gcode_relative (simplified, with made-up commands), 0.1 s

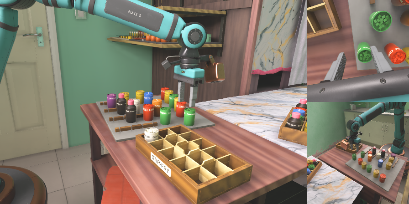R 789 -276 111, 0 0 -100, -4 100 0, 54. Camera 332 -891 347, 44 84 -31, 89 -46 2

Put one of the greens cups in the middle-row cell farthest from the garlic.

G91 G1 X5.5 Y1.4 Z-4.0 A-0.2 B-0.4 C-1.1 S53.6
